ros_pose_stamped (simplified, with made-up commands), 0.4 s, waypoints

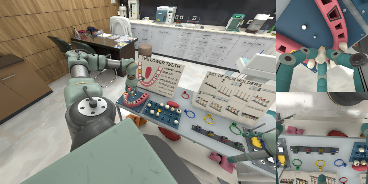R 436 -119 256, 0 0 -100, 0 100 0, 142, tips 0 -82 147, 71 41 147, -71 41 147. L 336 518 105, 0 -1 -100, 21 -98 1, 18, tips 0 17 146, 15 -8 146, -15 -8 146. Base. Head 54 46. Camera 72 68 648, 40 56 -72, 81 -58 0
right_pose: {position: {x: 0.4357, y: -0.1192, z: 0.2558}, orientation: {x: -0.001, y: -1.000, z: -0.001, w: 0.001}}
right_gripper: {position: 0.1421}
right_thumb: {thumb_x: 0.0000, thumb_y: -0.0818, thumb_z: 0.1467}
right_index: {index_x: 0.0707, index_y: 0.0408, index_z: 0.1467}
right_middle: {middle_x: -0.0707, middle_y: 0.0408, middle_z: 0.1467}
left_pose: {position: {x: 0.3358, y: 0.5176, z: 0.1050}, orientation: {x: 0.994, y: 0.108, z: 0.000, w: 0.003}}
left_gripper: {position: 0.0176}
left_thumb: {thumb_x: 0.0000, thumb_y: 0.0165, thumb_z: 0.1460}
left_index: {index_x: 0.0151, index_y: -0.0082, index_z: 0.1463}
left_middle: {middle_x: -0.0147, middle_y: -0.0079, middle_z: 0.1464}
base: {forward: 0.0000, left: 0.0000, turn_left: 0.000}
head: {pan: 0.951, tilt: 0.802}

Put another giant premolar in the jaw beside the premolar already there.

right_pose: {position: {x: 0.4358, y: -0.1193, z: 0.2557}, orientation: {x: -0.001, y: -1.000, z: -0.001, w: 0.002}}
left_pose: {position: {x: 0.3020, y: 0.5839, z: 0.0803}, orientation: {x: 0.991, y: 0.136, z: 0.001, w: -0.001}}
left_gripper: {position: 0.0030}
left_thumb: {thumb_x: 0.0000, thumb_y: 0.0065, thumb_z: 0.1416}
left_index: {index_x: 0.0007, index_y: -0.0005, index_z: 0.1389}
left_middle: {middle_x: -0.0012, middle_y: -0.0006, middle_z: 0.1393}
base: {forward: 0.0001, left: 0.0000, turn_left: 0.000}
